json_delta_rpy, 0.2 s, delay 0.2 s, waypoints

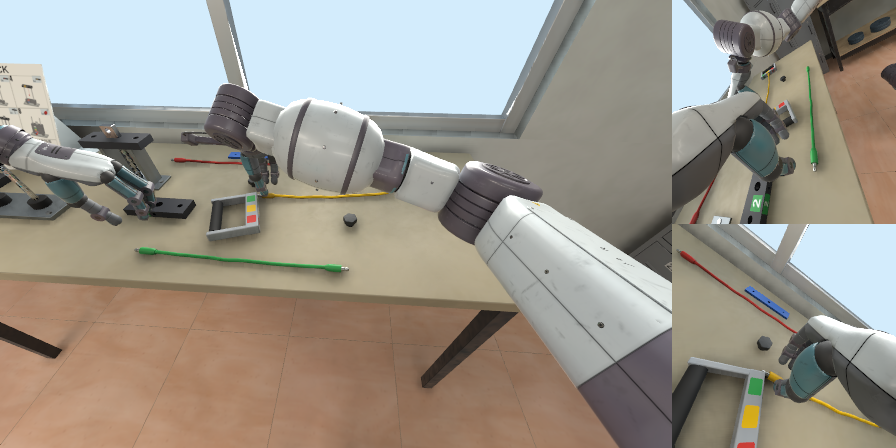R 810 169 47, 1 0 -100, 100 -7 1, 30, tips 21 34 153, 30 84 154, 5 84 154. L 646 416 95, 4 -12 -99, -22 97 -13, 37, tips 22 -30 153, 30 -87 154, 6 -87 154. Base. Camera 257 -2 440, 71 -2 -71, -3 -100 0

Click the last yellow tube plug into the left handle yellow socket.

{"right": {"position": {"x": 0.1, "y": 3.0, "z": -23.0}, "rotation": {"roll": 0.0, "pitch": 0.0, "yaw": 1.0}, "grip": 0.23, "thumb": {"thumb_x": 0.0, "thumb_y": 3.0, "thumb_z": 0.0}, "index": {"index_x": 0.0, "index_y": -0.2, "index_z": 0.1}, "middle": {"middle_x": 0.4, "middle_y": -0.6, "middle_z": 0.1}}, "left": {"position": {"x": 0.0, "y": -0.1, "z": 0.1}, "grip": 0.47, "thumb": {"thumb_x": 0.0, "thumb_y": 11.0, "thumb_z": 0.0}, "index": {"index_x": 0.0, "index_y": -11.0, "index_z": 0.0}, "middle": {"middle_x": 0.0, "middle_y": -11.0, "middle_z": 0.0}}, "base": {"forward": 0.1, "left": -0.2, "turn_left": -0.1}}
